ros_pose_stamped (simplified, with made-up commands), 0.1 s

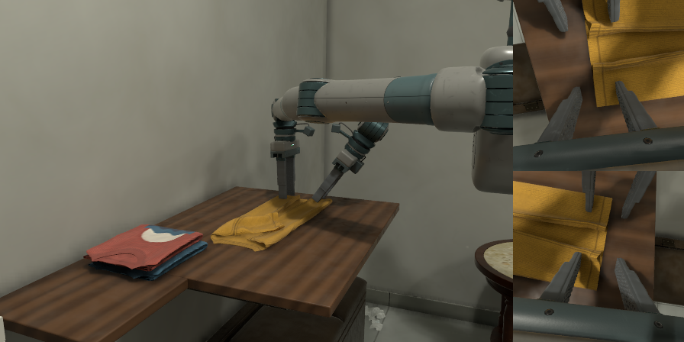R 553 -176 26, 57 5 -82, 3 -100 -4, 55. L 663 -176 21, -5 5 -100, 0 100 5, 55. Base. Camera 100 1191 403, 43 -88 -21, -90 -44 -1
right_pose: {position: {x: 0.5527, y: -0.1756, z: 0.0260}, orientation: {x: -0.953, y: -0.010, z: -0.301, w: 0.025}}
right_gripper: {position: 0.0551}
left_pose: {position: {x: 0.6626, y: -0.1764, z: 0.0212}, orientation: {x: 0.003, y: -0.999, z: -0.023, w: 0.025}}
left_gripper: {position: 0.0549}
base: {forward: 0.0000, left: 0.0000, turn_left: 0.000}

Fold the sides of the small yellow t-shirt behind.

right_pose: {position: {x: 0.5520, y: -0.1753, z: 0.0246}, orientation: {x: -0.953, y: -0.010, z: -0.301, w: 0.027}}
left_pose: {position: {x: 0.6625, y: -0.1763, z: 0.0199}, orientation: {x: 0.003, y: -0.999, z: -0.023, w: 0.025}}
